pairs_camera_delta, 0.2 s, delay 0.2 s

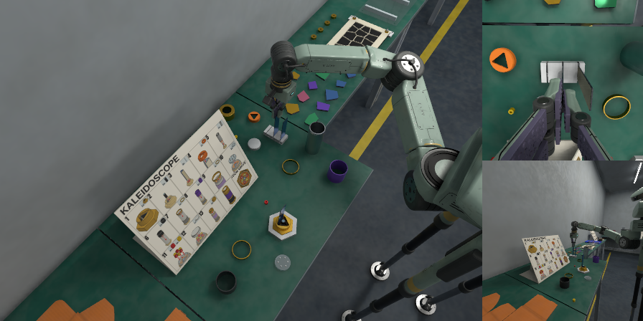R 128 -166 1215, 3 52 85, 80 50 -34, 1. Base. Camera 1088, -3 -52 -85

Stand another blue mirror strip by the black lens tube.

position x=-16 y=+0 z=-33 rotation rx=+0.1 ry=+2.9 rz=+4.7 grip=-1 | base forward=+0 left=+0 turn_left=+0.0
